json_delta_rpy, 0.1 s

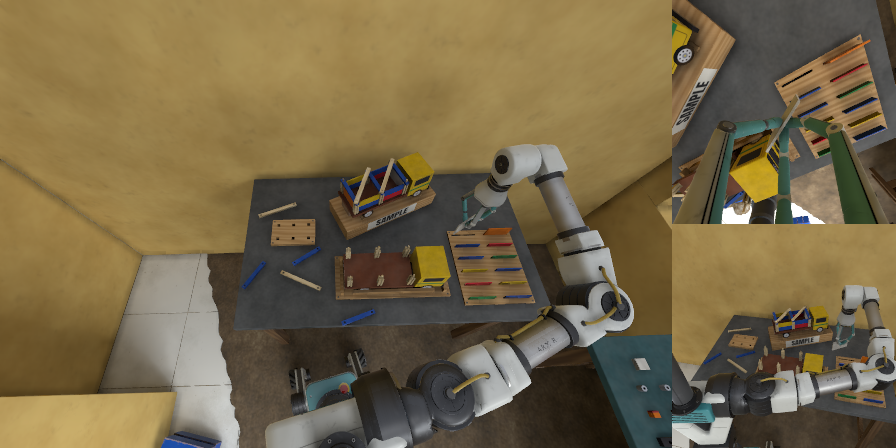R 454 -575 981, 0 1 -100, -95 -32 0, 1, tips 0 -9 200, 4 3 199, -5 3 198. Base. Camera 103 -30 1812, 48 -12 -87, -26 -97 -1

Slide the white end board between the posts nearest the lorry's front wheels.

{"arm": {"position": {"x": -3.8, "y": 12.0, "z": 4.3}, "rotation": {"roll": -0.1, "pitch": 0.0, "yaw": 4.0}}}
